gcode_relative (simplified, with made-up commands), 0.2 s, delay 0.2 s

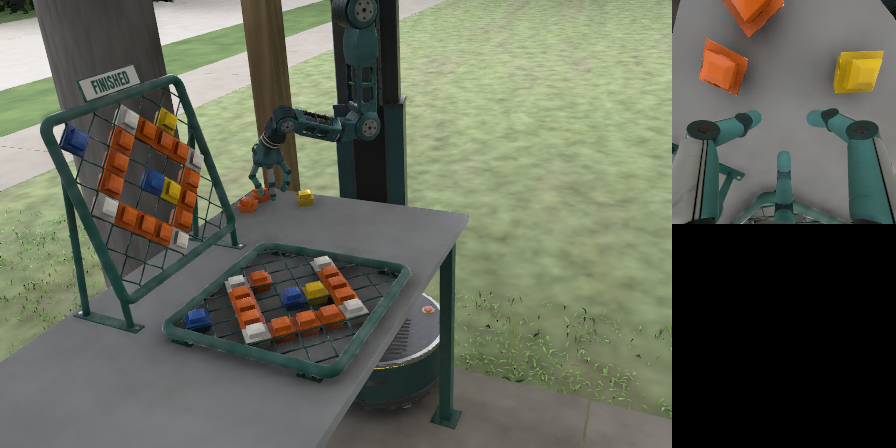R 224 -263 83, 1 1 -100, 17 98 1, 61, tips 0 -39 153, 34 20 152, -34 19 152. Base. Camera 1907 314 803, -88 -20 -43, -19 98 -7

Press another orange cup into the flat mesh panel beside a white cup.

G91 G1 X-36.8 Y-25.0 Z-0.1 A-0.1 B0.1 C-7.1 S62.0
